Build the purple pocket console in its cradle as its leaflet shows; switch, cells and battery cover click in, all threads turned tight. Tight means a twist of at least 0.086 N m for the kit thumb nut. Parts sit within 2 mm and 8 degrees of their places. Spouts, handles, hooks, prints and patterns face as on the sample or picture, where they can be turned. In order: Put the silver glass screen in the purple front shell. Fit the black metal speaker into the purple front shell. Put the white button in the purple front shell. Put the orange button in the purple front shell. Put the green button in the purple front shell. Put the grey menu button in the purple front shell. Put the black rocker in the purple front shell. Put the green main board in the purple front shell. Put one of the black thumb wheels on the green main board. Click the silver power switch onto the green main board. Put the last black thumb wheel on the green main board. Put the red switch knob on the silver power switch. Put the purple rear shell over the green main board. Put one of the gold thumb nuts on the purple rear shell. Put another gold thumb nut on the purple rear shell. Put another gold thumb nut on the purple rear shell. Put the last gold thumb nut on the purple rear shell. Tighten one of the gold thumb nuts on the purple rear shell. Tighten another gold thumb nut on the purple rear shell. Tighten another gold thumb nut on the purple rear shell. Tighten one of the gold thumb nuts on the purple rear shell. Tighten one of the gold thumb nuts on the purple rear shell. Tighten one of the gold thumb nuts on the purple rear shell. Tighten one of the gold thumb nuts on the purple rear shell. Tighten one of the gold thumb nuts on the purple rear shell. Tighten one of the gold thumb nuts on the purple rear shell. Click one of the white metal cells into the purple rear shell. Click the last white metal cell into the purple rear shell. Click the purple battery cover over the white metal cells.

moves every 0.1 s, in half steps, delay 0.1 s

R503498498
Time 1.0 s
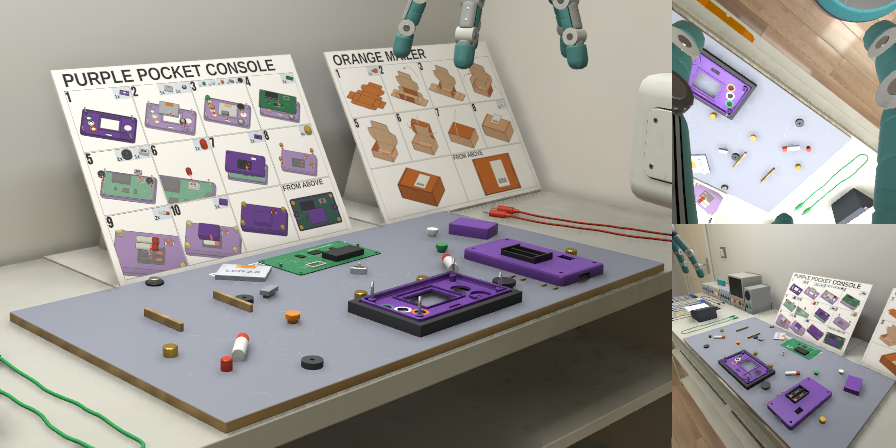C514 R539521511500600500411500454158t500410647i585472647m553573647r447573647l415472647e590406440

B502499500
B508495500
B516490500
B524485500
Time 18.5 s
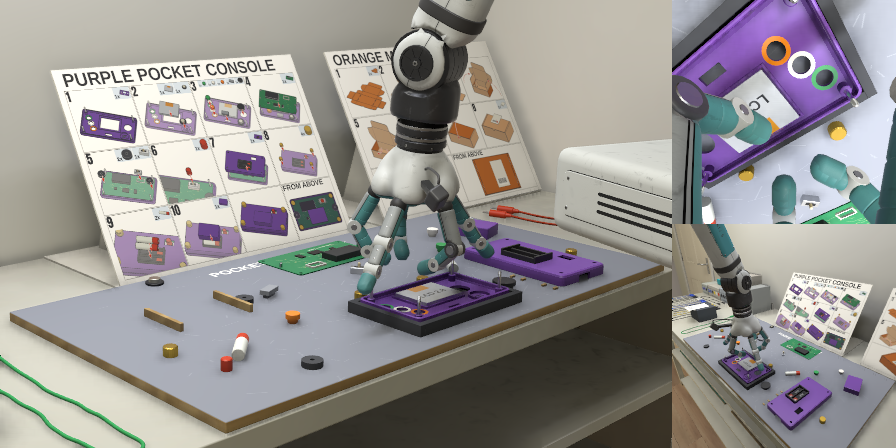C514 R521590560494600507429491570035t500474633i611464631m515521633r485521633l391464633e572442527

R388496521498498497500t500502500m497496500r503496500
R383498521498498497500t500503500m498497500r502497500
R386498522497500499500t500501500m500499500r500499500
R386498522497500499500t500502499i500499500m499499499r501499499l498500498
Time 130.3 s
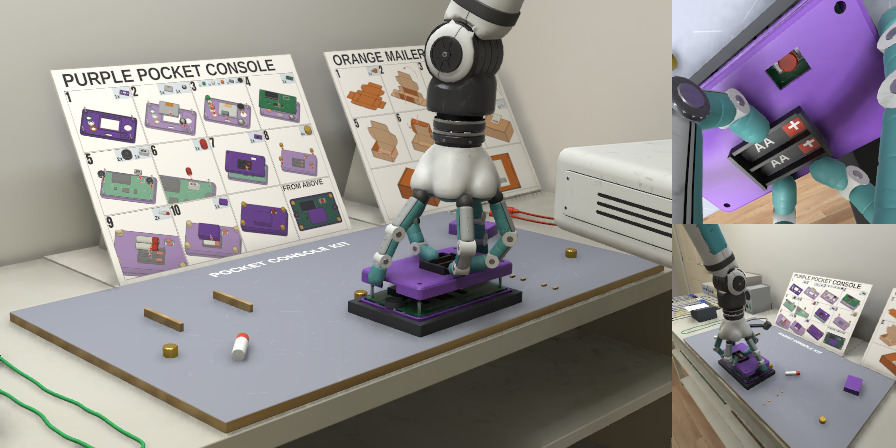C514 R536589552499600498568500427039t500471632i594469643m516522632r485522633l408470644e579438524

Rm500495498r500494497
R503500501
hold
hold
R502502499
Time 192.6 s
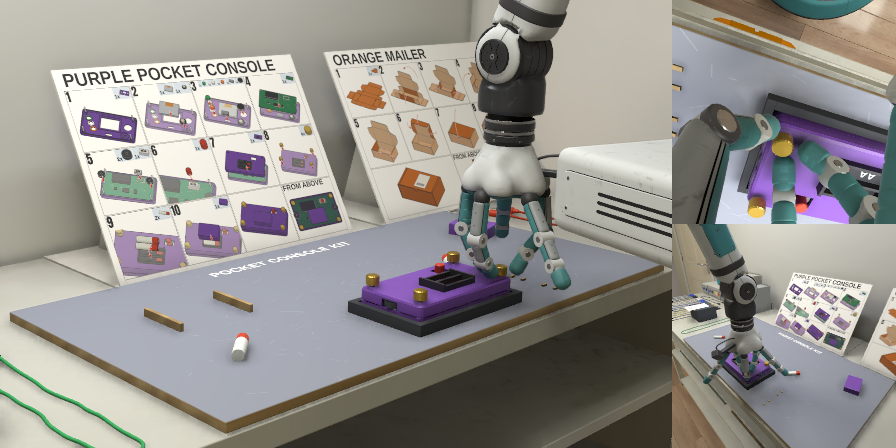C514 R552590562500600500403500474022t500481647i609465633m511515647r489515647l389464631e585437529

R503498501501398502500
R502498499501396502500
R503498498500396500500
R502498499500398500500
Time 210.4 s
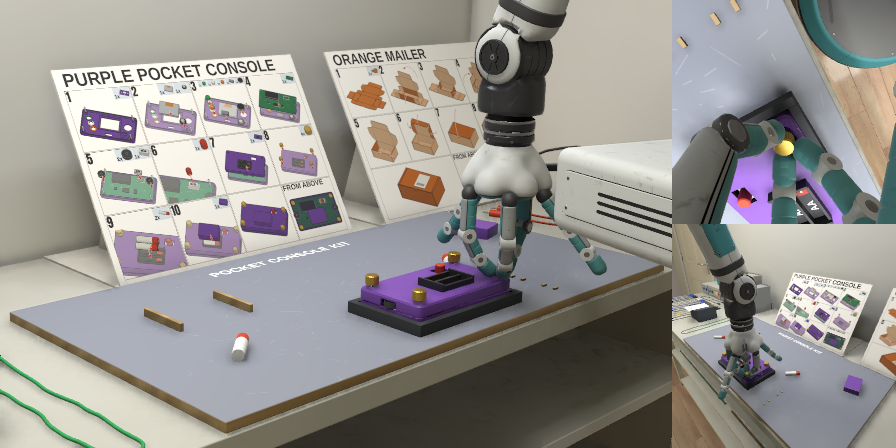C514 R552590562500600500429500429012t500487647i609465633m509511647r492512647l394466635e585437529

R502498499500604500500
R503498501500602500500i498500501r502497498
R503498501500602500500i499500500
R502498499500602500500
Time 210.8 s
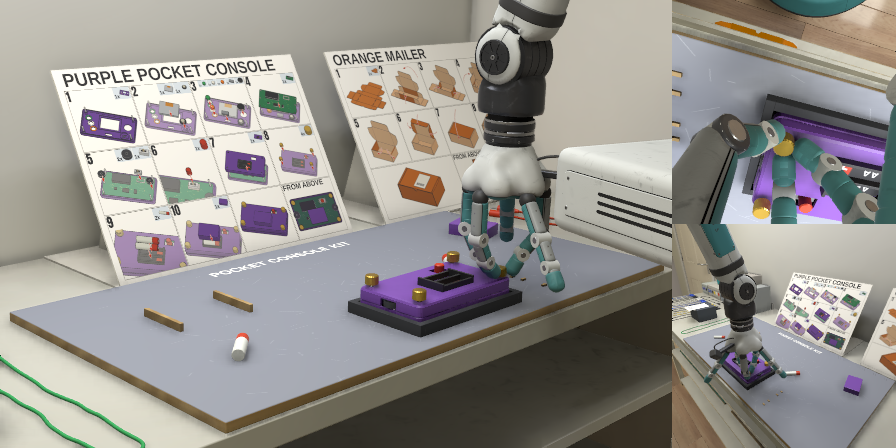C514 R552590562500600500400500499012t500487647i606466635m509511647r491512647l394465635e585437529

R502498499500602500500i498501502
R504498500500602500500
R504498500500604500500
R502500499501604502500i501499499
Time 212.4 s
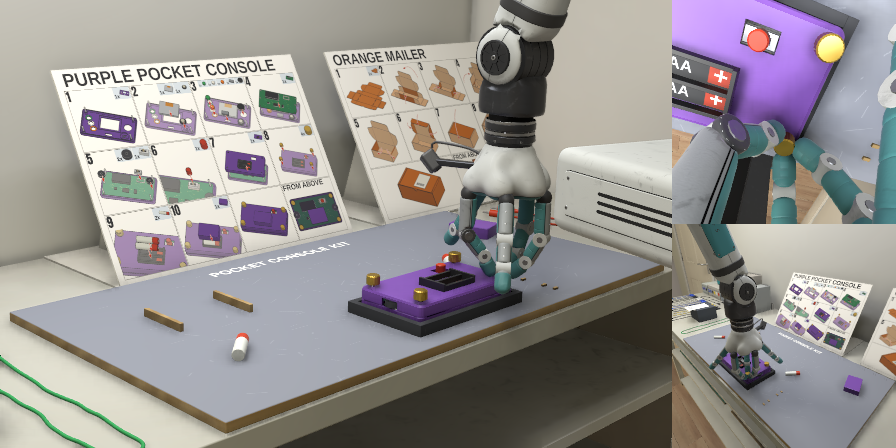C514 R552590562500600500600500508012t500487647i604466637m509511647r491512647l393465635e585437529

R503498498500592500500
R503498498500556500500i503500498m495498497r501496498
hold
hold
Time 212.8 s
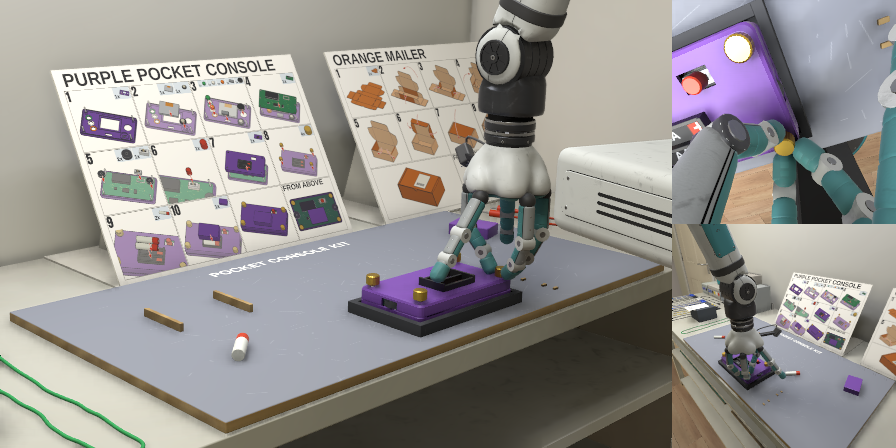C514 R552590562500600500585500447012t500487647i604466637m509511647r492512647l393465635e585437529

Rr501497499
R502500499500498500500t500502499i499500500m498499499r501499499
R502500499500496500500t500499500i499500501m501500500r500501500
R503498498500490500500
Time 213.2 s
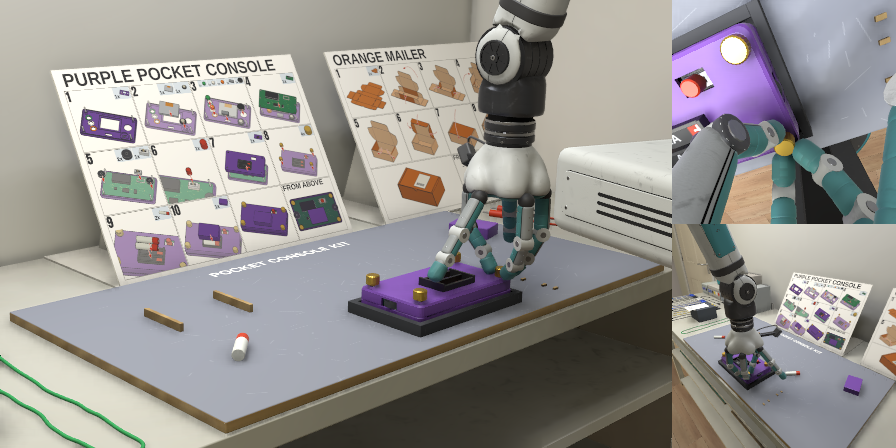C514 R552590562500600500585500447012t500487647i606466635m509512647r491512647l393465635e585437529

R503498498500478500500m500501500r499501500
R502500499500446500500t500499500m500501500
R503500501500414500500t500498500m501502500r499502500
R503500501500400500500t500495500m503503500r498503500
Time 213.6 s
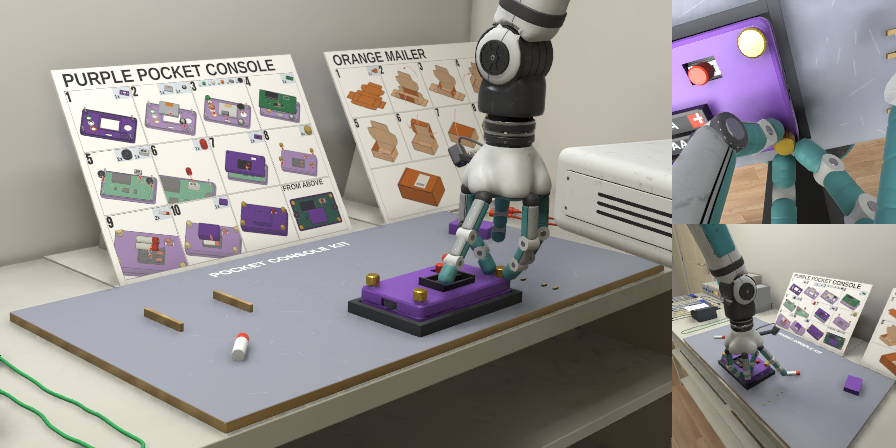C514 R552590562500600500594500466015t500486647i606466636m510513647r490513647l393465635e585437529

R503498498500398500500t500494500m502503500
R503498498500398500500m501502500r499501500
R503498501500398500500
R503500501498398501500i503499497l497499498
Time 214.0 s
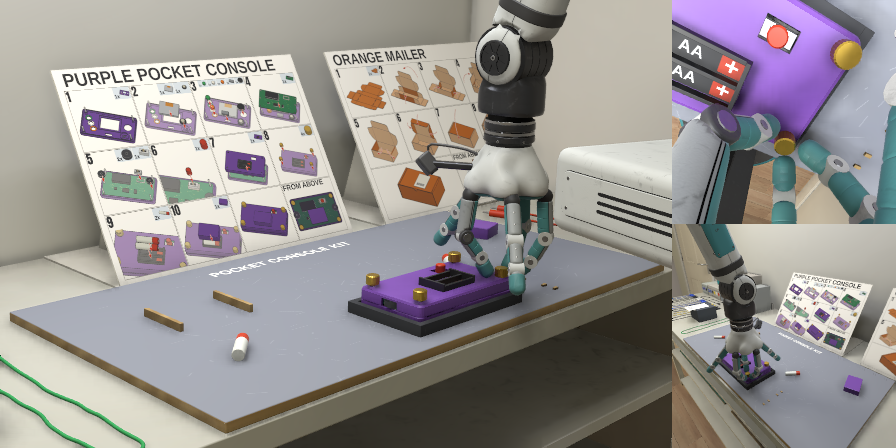C514 R552590562500600500592500540022t500481647i605466636m512515647r489516647l393465635e585437529

R502500499498396501500t500501500i504499497l497499497
R502498499500396500500i504499496l497499497
R502498499500398500500m501498500
R502500499500398500500
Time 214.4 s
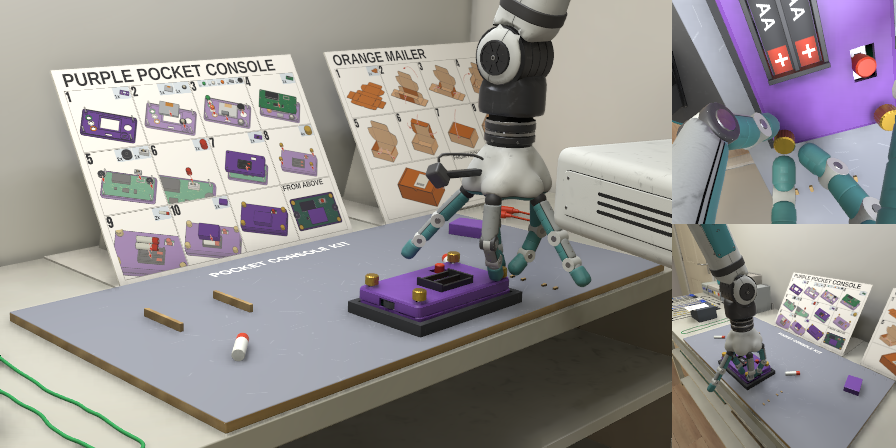C514 R552590562500600500546500589023t500481647i608465634m510518647r489515647l393465634e585437529

R500500500500398500500m502495499
R499498498500396500500i500500501m507492500
R498498497498396501500i499500501m511491500
R501498497498396501500i501499499m505497500
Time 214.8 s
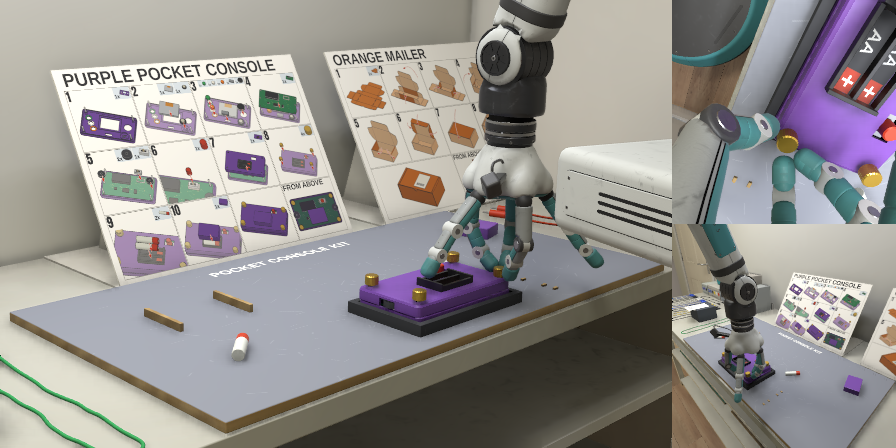C514 R553590562501600500463500593022t500481647i610465632m508517646r489515647l394466635e585437529

R503498501501398502500i502499498m500501500l494498494
R503500501501398502500
R502500499500396500500l493498494
R502498499500396500500i501500499l497499498
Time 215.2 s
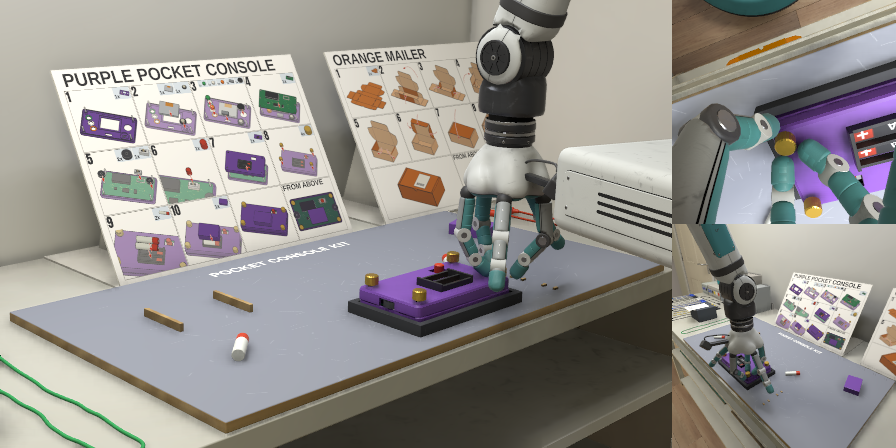C514 R552590562500600500409500541022t500481647i611464631m512514646r488515647l393465634e585437529

R502498499500398500500l496499496
R503498501500398500500i501500499
R503498501500398500500
R504500500500398500500
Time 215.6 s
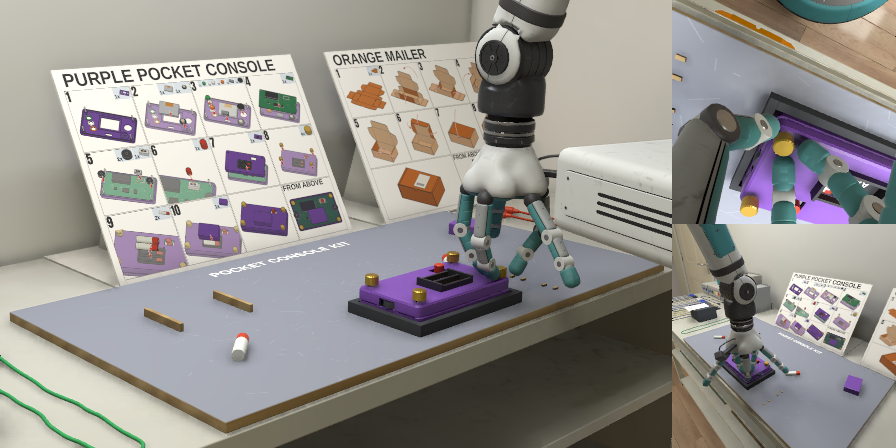C514 R552590562500600500406500465021t500481647i612464630m511515646r489515647l389464631e585437529

R503500498500398500500
R502498499500396500500
R502498499500396500500
R502498499500398500500
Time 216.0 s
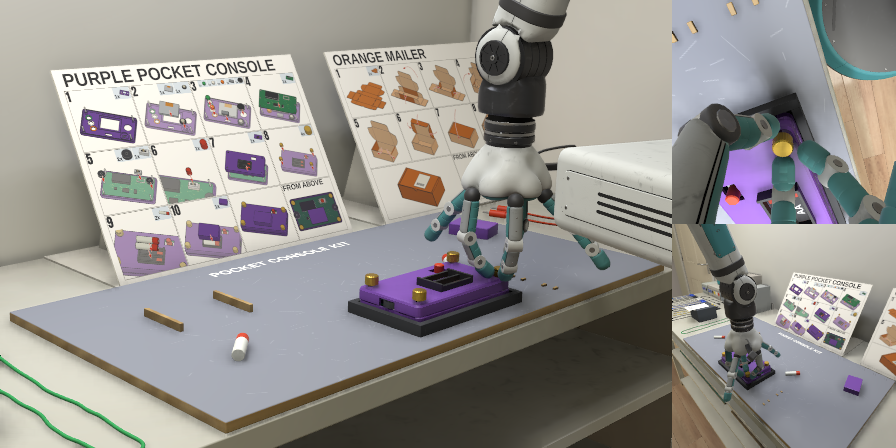C514 R552590562500600500457500410021t500481647i612464630m511515646r489515646l388464629e585437529

R502498499500418500500
R503498501501458502500
R503500501501488502500
hold
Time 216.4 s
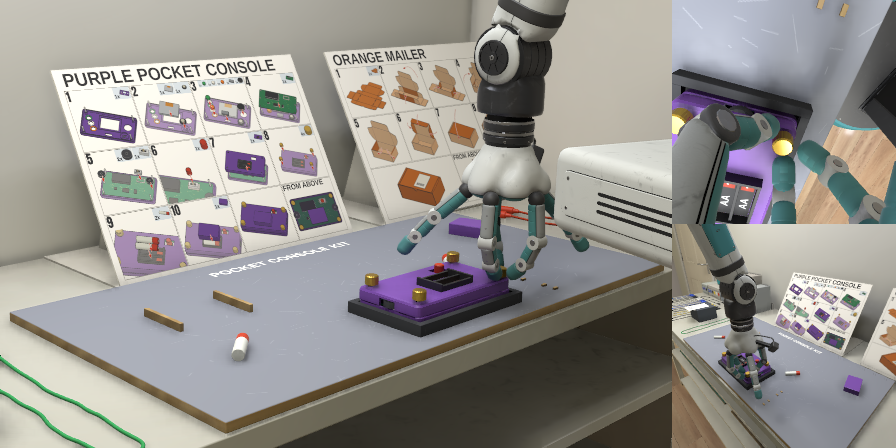C514 R552590562500600500513500401021t500481647i612464630m511515646r489515647l388464629e585437529

hold
R503498498500502500500t500503500m498498500r502498500
R503498498500506500500t500505500m497496500r503496500
R502498499500512500500t500505500
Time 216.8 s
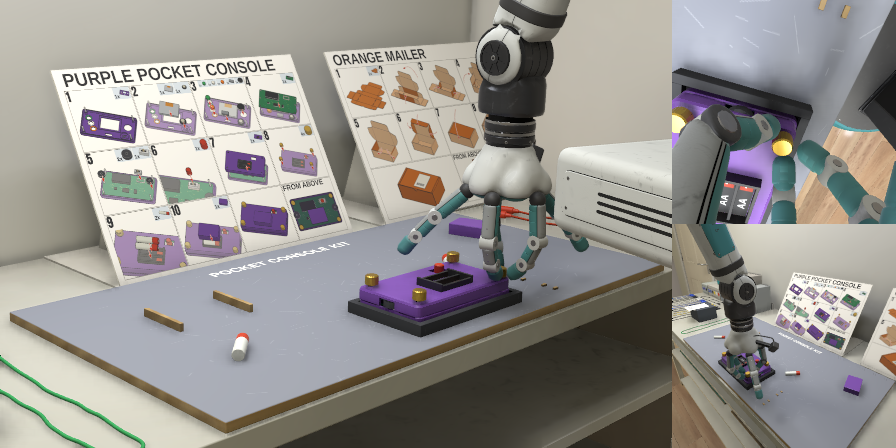C514 R552590562500600500513500401021t500482647i612464630m511515646r489515647l388464629e585437529

R502500499500522500500t500505500m497496500r503496500
R502500499500552500500t500500499m497496500r503496500
R503500498498584501500t500502499m499499499r501498499
R503500501498600501500t500505498i497501503m498498498r500497498l503501503
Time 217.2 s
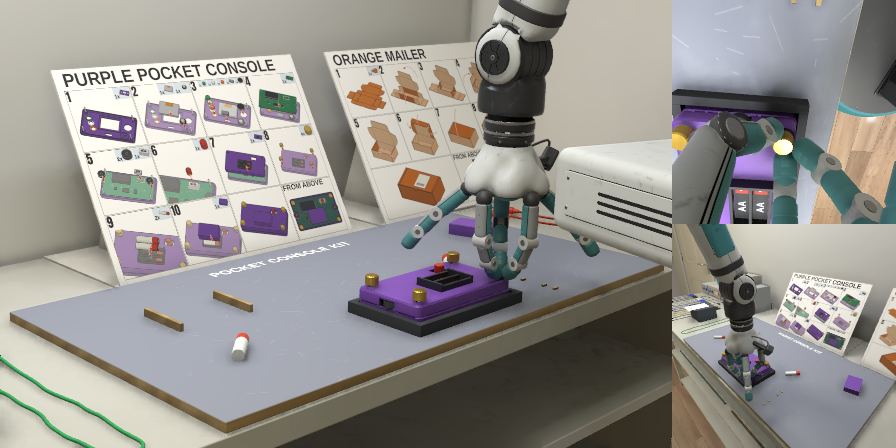C514 R552590562500600500483500401012t500485647i612464630m508511648r493512647l388464629e585437529

R503500501500604500500t500506498i496501504l504501504
R503500501500604500500t500504498i495501504l505501504
R503498501500602500500i494502505l506502505
R503498501500602500500
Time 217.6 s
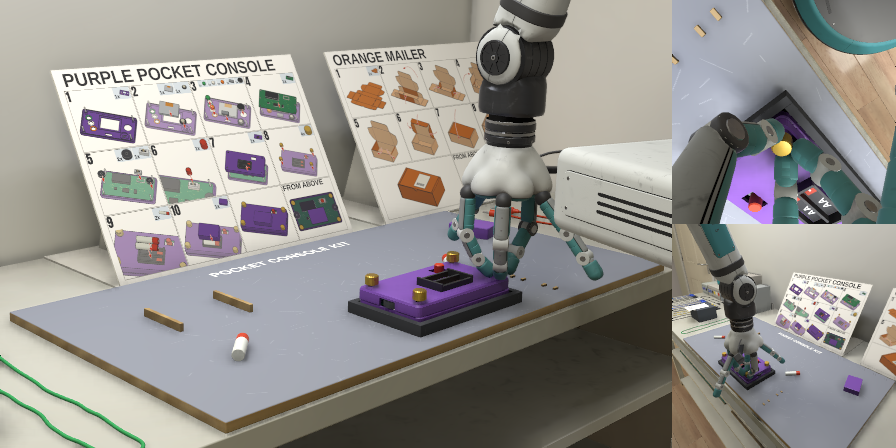C514 R552590562500600500419500441012t500486647i608465633m508511646r493513647l392465633e585437529

R502500499500602500500i495502504r500495498l505502504
R502500499500604500500
R503498501500604500500
R504498500500602500500
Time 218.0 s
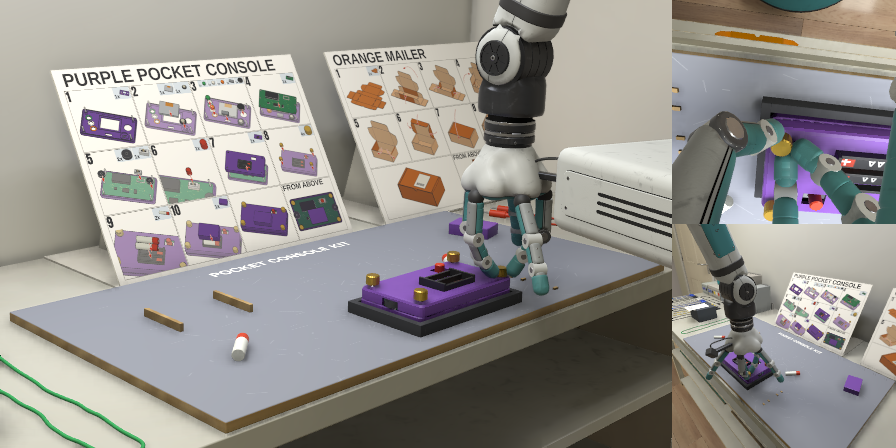C514 R552590562500600500401500514012t500486647i603467637m508511646r493513647l397467637e585437529

R503498498500602500500
R503498498500602500500
R503498501500604500500
R503498501500604500500m499498499r499495498
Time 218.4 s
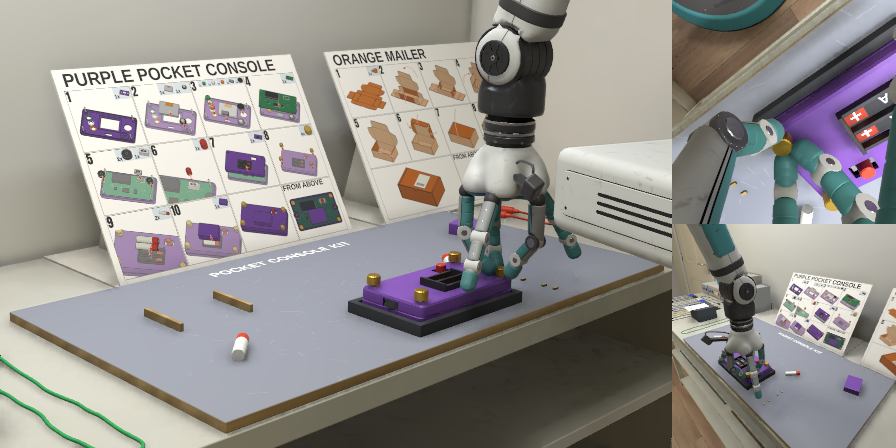C514 R552590562500600500438500579012t500486647i602467638m508511646r493513647l398467638e585437529

R502498499500602500500
R503498498500602500500
R503498498500602500500
R502498499501602502500
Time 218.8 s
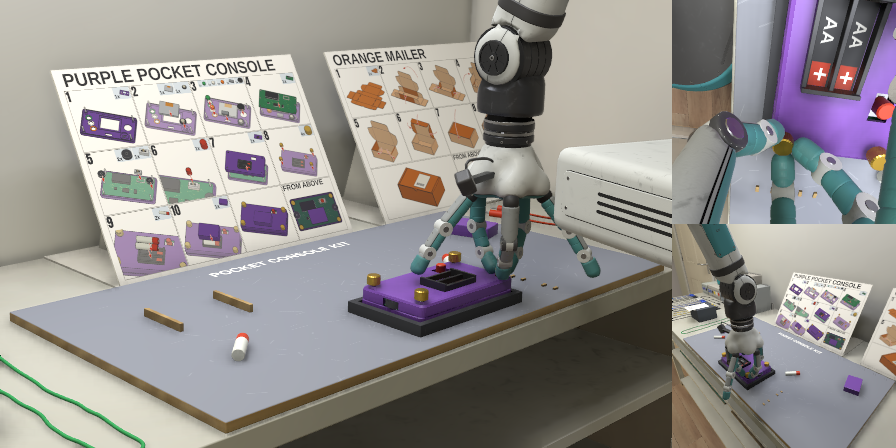C514 R552590562501600500501500600012t500486647i602467638m509510646r491511647l398467638e585437529

R502500499501604502500
R502498499500604500500
R503498498500602500500i499500500m496500499r502497499l501500500
R503500498500602500500
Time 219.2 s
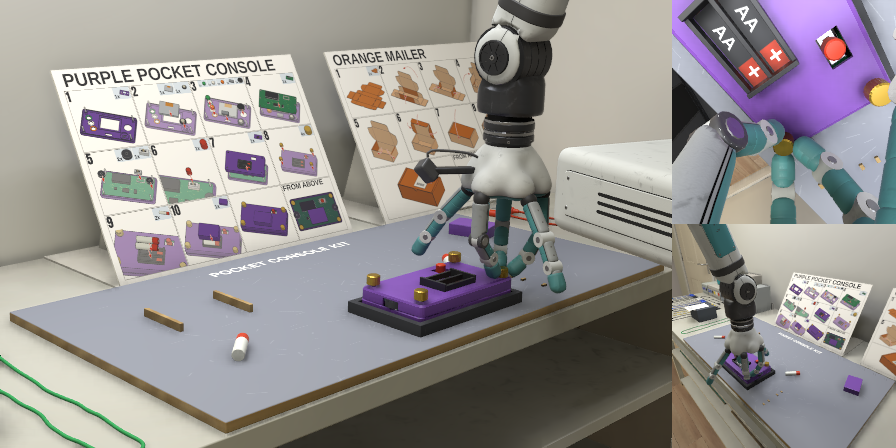C514 R552590562501600500577500564012t500487646i602467638m510510647r491512647l398467638e585437529

R503498498500604500500
R503498498500604500500m495500498r502495498
R502498499501602502500
R502500499501602502500
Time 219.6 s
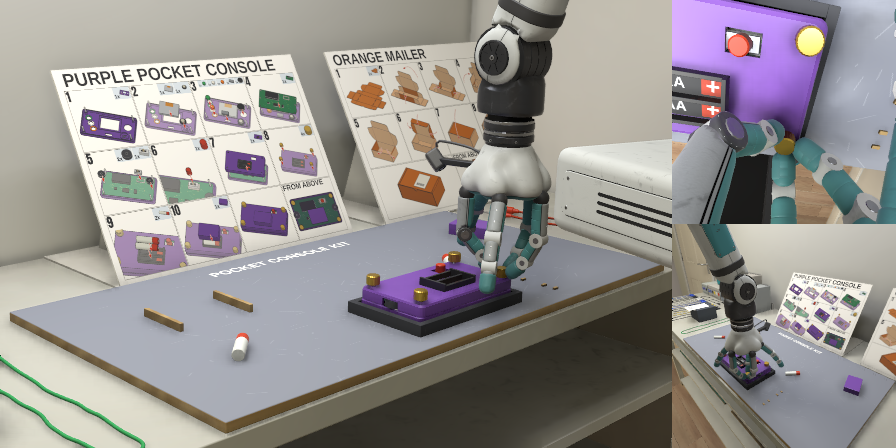C514 R552590562500600500600500492012t500487646i601467638m509511647r492511647l399467638e585437529

R503498501500584500500
R503498501500544500500
Rm497496498r500497498
hold
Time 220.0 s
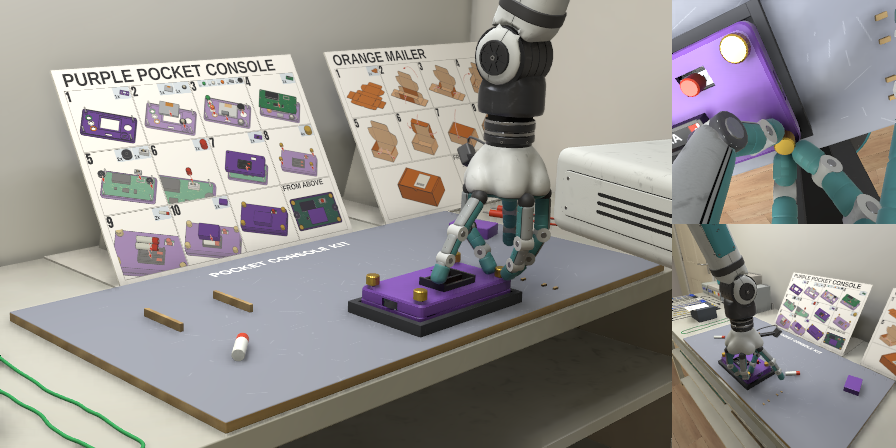C514 R552590562500600500584500446012t500486647i601467638m508512646r492512647l399467638e585437529

hold
Rt500501499m499498499r501498499
Rt500501500m500500499r501500500
Rt500499500m500501500r500501500
Rm500501500
Rt500498500m501501500r499501500
Rm501501500r499501500
Rt500496500m502503500r498502500
Rt500497500r498502500
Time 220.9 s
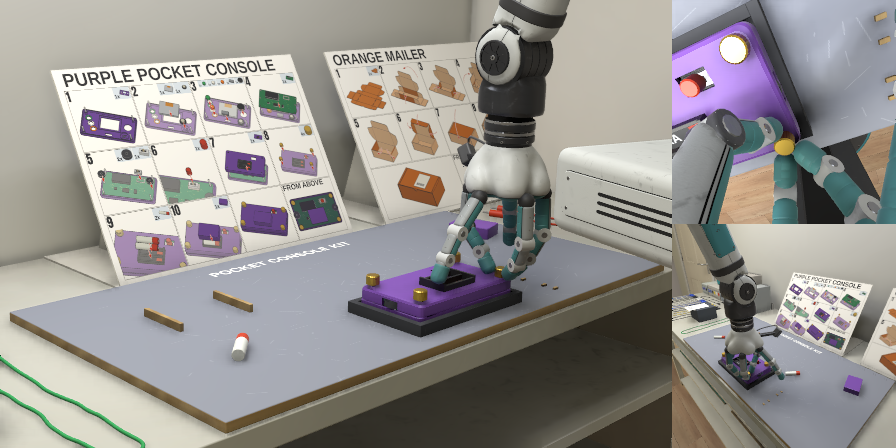C514 R552590562500600500585500447015t500484647i601467638m509513646r492514647l399467638e585437529

Rm501502500
Ri504499497l496499498
hold
Ri503499498l497499498
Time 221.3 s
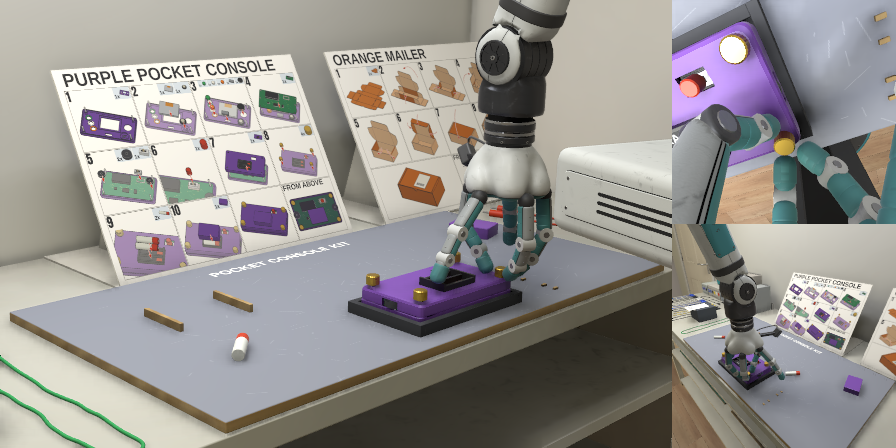C514 R552590562500600500585500447021t500481647i603467637m510516646r490516647l396466637e585437529

R502496499
R502488499
R502480499500490500500i503499498l497499497
R501470502500472500500i505498496m501500500l495498496
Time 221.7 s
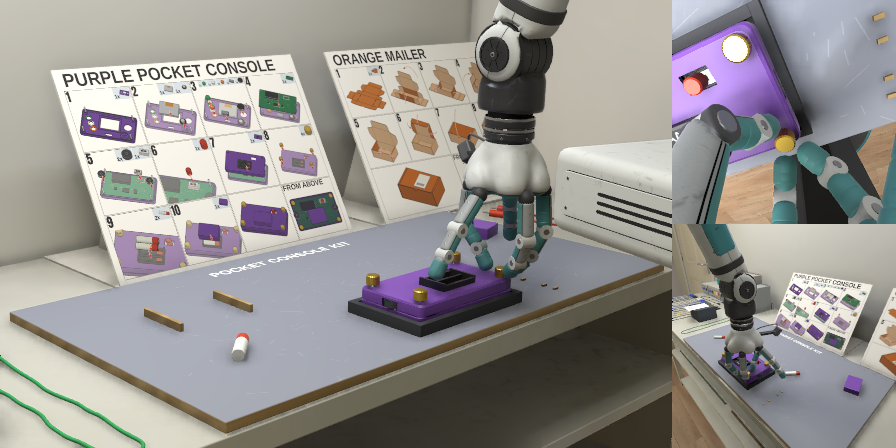C514 R552589562500600500585500447021t500481647i605466635m510516646r490516647l395466636e586436528

R499472503500448500500i506498495r499500500l494498495
R496484505500422500500i505498496l495498496
R494494506500404500500
R494498509500398500500
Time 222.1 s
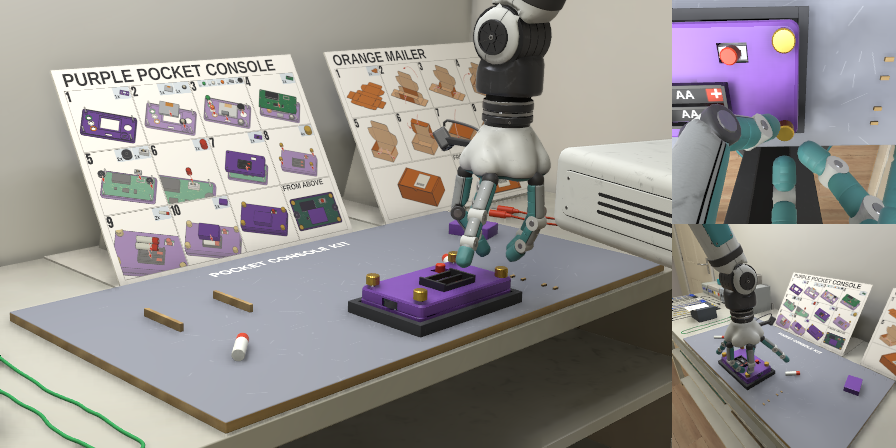C514 R551585563500600500600500491022t500481647i612464630m511516646r489516647l388464630e588435526

R494498509498396501500
R495500508498396501500
R495500508500396500500
R494498509500396500500l500500499
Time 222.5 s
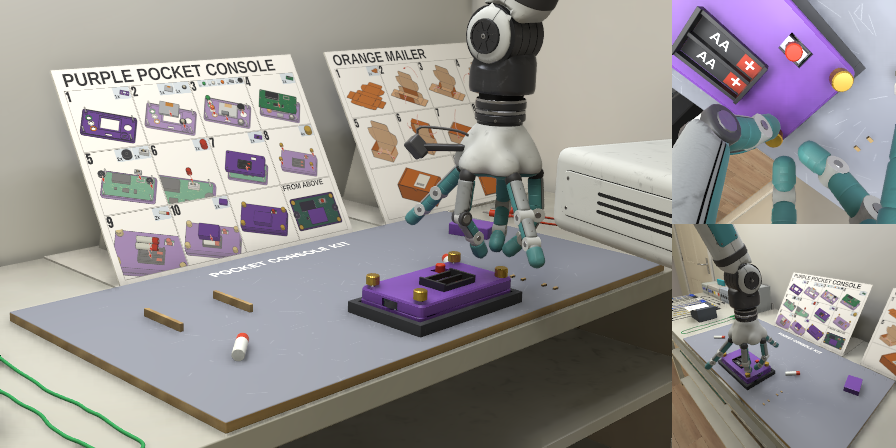C514 R550585564500600500577500563022t500481647i612463630m511516646r489516647l388463630e587435527

R494498509500396500500i500500499
R495498508501396502500l499500499
R495498508501396502500i501500499l496499496
R495498508500396500500i504499496l496499496
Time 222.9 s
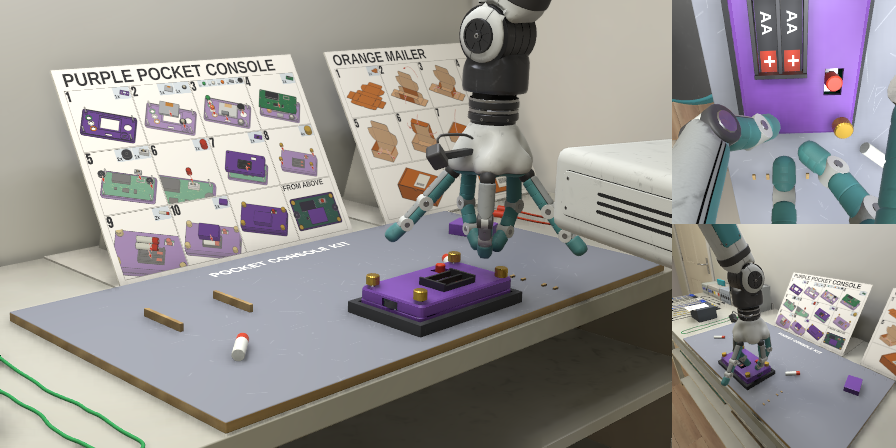C514 R548585566500600500510500599022t500481647i610464632m511516646r489516647l390464632e586436528

R494498506500396500500i504499496
R494498506500396500500
R495500508500396500500
R494500509500396500500
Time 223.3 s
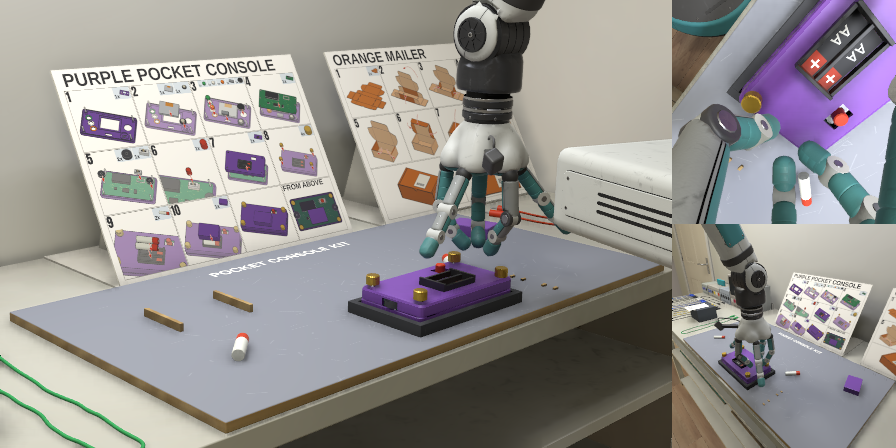C514 R546585568500600500437500578022t500481647i610464631m511516646r489516647l390464632e586436528

R494498509500398500500i504499496
R494498506500396500500
R494498506500396500500
R495498508500396500500
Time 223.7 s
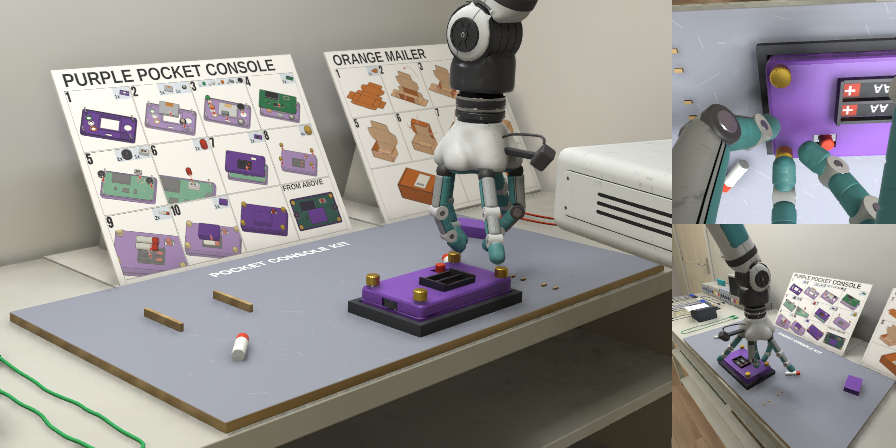C514 R544585570500600500401500511022t500481647i611464631m511516646r489516647l390464632e584437530

R495498508500396500500i503499497
R495498508500396500500
R494498506500396500500
R493498507500396500500i502499498
